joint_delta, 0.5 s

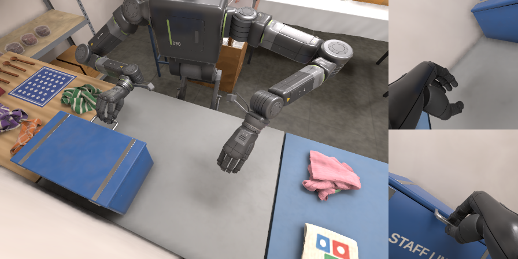R joints 36 53 -64 137 -35 -83 82, 468 -205 951, 76 -12 -63, 63 -9 77, 1, tips 15 36 125, 20 51 126, 4 52 124, -13 53 122, -28 50 109. L joints 89 70 -90 113 65 -41 29, 519 256 942, 19 -9 -98, -89 42 -21, 30, tips 15 -24 124, 21 -70 125, 4 -69 125, -13 -70 122, -28 -72 109. Torso joints 265. Base. Camera 785 213 1514, -53 -13 -84, -24 97 0

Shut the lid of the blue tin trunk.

R498499499504503495499499t500500500i500501500m500500500r500500500l500500500 L500501500501500500500524t500514500i500486500m500486500r500487500l500487500 B500500500
